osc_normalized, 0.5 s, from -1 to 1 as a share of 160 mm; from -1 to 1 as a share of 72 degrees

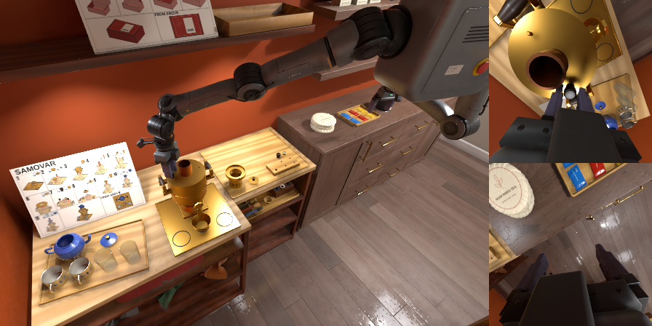R 367 -270 1067, 16 -1 -99, -7 -100 0, 94. L 193 827 1036, 0 1 -100, -87 50 0, 29. Base. Camera -566 763 1732, 71 -22 -67, -28 -96 3

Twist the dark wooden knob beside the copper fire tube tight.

[0.000, 0.000, 0.000, 0.000, 0.000, 0.000, -1.00, 0.000, 0.000, 0.000, 0.000, 0.000, 0.000, 0.72, 0.000, 0.000, 0.000]
